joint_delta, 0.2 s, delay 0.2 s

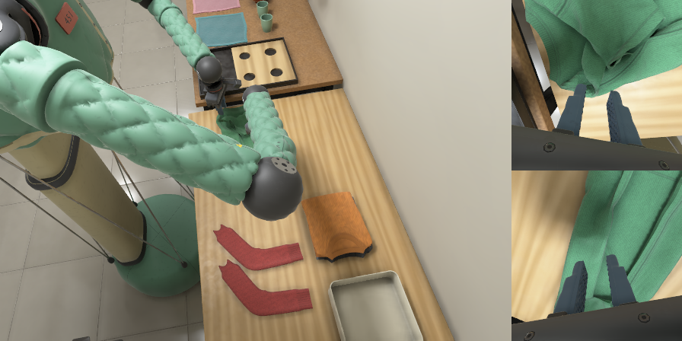R joints 69 29 -113 109 53 -65 -37, 578 -17 102, 9 4 -100, -76 -64 -9, 24. L joints 20 46 -67 125 30 -92 45, 441 171 97, 7 9 -99, -40 -91 -11, 26. Torso joints 930. Base. Camera 486 -799 1073, 3 56 -83, 99 -16 -6

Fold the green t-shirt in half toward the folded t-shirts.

R517417490454557497364500 L478517533503531518547500 B500500500
